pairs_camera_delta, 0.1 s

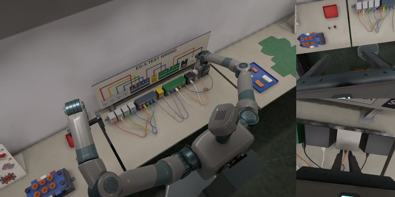R 478 -200 1881, 4 57 82, 85 -44 27, 21. L -295 191 1066, 4 57 82, 85 -45 28, 128. Base. Camera 1513, -4 -57 -82

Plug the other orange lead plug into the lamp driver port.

R: position x=+19 y=+17 z=-48 rotation rx=+0.0 ry=+0.0 rz=+0.0 | L: position x=+0 y=+0 z=+0 | base forward=+0 left=+0 turn_left=+0.0
